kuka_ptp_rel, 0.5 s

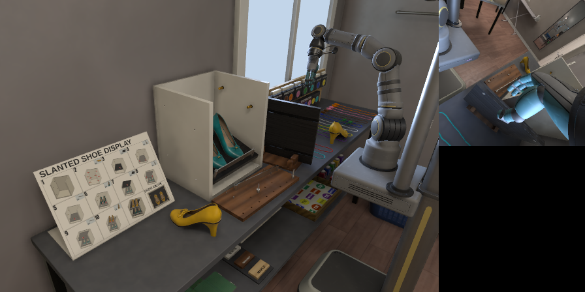R joints 50 17 47 73 16 103 -101, 418 -24 402, 2 -14 -99, -16 98 -14, 43, tips 12 11 105, 20 67 105, 6 67 106. Torso joints 573. Base. Camera -176 1289 773, 58 -68 -45, -75 -66 2

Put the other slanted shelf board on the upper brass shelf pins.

PTP_REL {A1 -8.01, A2 8.11, A3 -0.52, A4 -5.06, A5 -5.23, A6 -3.74, A7 4.54}
GRIP(43.6)
